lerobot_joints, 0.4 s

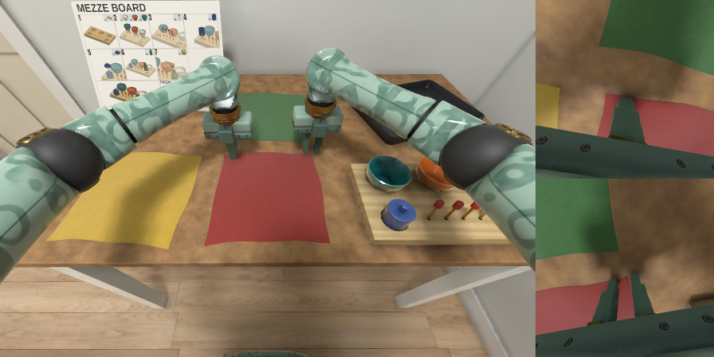R joints 89 15 -74 62 110 -116 81, 632 -117 22, 0 -1 -100, 2 -100 1, 19. L joints 88 14 -74 64 109 -115 86, 621 94 13, 0 0 -100, 1 -100 0, 0. Torso joints 214. Base. Head 0 52. Camera 198 0 440, 62 0 -78, 0 -100 0
{"right_j1.pos": 89.1, "right_j2.pos": 15.2, "right_j3.pos": -73.6, "right_j4.pos": 62.1, "right_j5.pos": 109.6, "right_j6.pos": -115.6, "right_j7.pos": 81.4, "right_grip.pos": 17, "left_j1.pos": 87.9, "left_j2.pos": 13.7, "left_j3.pos": -74.0, "left_j4.pos": 64.0, "left_j5.pos": 108.8, "left_j6.pos": -114.7, "left_j7.pos": 86.0, "left_grip.pos": 0, "t1.pos": 214.2, "forward.pos": 0.0, "left.pos": 0.0, "turn_left.pos": 0.0, "pan.pos": 0.1, "tilt.pos": 51.6}

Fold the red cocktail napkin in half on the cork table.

{"right_j1.pos": 88.4, "right_j2.pos": 15.4, "right_j3.pos": -73.4, "right_j4.pos": 61.4, "right_j5.pos": 108.7, "right_j6.pos": -114.7, "right_j7.pos": 80.1, "right_grip.pos": 17, "left_j1.pos": 87.7, "left_j2.pos": 13.7, "left_j3.pos": -74.1, "left_j4.pos": 63.9, "left_j5.pos": 108.8, "left_j6.pos": -114.5, "left_j7.pos": 85.9, "left_grip.pos": 0, "t1.pos": 214.0, "forward.pos": -0.2, "left.pos": -0.1, "turn_left.pos": 0.0, "pan.pos": 0.1, "tilt.pos": 51.6}
